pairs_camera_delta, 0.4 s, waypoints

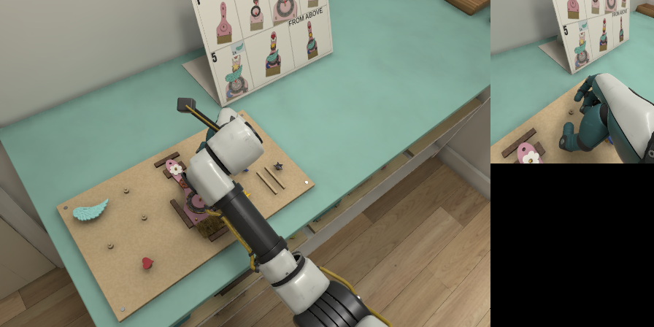R -82 -56 770, -51 30 81, 40 -74 53, 25, tips 16 19 107, 16 74 108, 7 44 74, -10 40 66, -22 39 60. Base. Camera 670, 10 -55 -83

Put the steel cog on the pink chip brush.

position x=+71 y=-38 z=+56 rotation rx=-0.5 ry=+0.2 rz=-0.2 thumb thumb_x=+0 thumb_y=+0 thumb_z=+0 index index_x=+0 index_y=+0 index_z=+0 middle middle_x=+0 middle_y=+0 middle_z=+0 ring ring_x=+0 ring_y=+0 ring_z=+0 little little_x=+0 little_y=+0 little_z=+0
